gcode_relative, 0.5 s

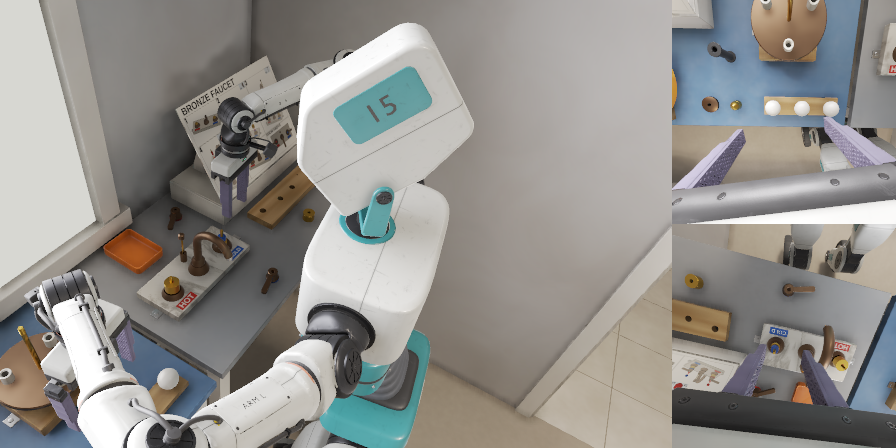R 426 -191 222, 1 0 -100, 7 100 0, 58. L 404 338 231, 0 0 -100, 0 -100 0, 128. Base. Camera -2 649 1087, 14 -71 -69, -94 -32 14

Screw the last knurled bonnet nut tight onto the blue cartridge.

T1 G91 G1 X-52.1 Y-113.4 Z-55.3 A0.1 B0.1 C50.9 S57.9
